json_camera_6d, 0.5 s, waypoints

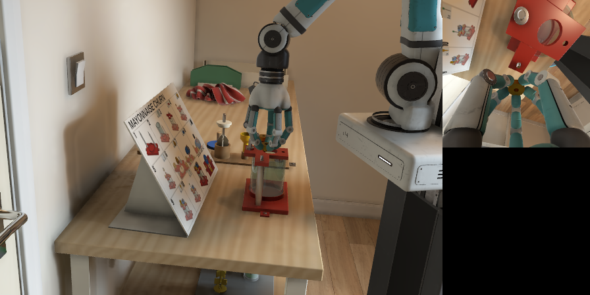R 111 -9 1214, -5 97 22, 83 17 -53, 25, tips 0 -20 145, 19 -6 145, 12 16 145, -12 16 145, -19 -6 145. Base. Camera 1433, 5 -94 -34
{"arm": {"position": [0.111, -0.009, 1.214], "rotation": [0.550, -0.159, 0.820, 0.834, 0.167, -0.526], "gripper": 0.025, "thumb": [0.000, -0.020, 0.145], "index": [0.019, -0.006, 0.145], "middle": [0.012, 0.016, 0.145], "ring": [-0.012, 0.016, 0.145], "little": [-0.019, -0.006, 0.145]}, "base": [0.000, 0.000, 0.000]}

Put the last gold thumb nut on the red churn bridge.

{"arm": {"position": [0.104, -0.003, 1.240], "rotation": [0.542, -0.161, 0.825, 0.838, 0.164, -0.519], "gripper": 0.010, "thumb": [0.000, -0.011, 0.140], "index": [0.005, -0.001, 0.137], "middle": [0.004, 0.005, 0.138], "ring": [-0.004, 0.007, 0.139], "little": [-0.005, -0.003, 0.137]}, "base": [0.000, 0.000, 0.000]}
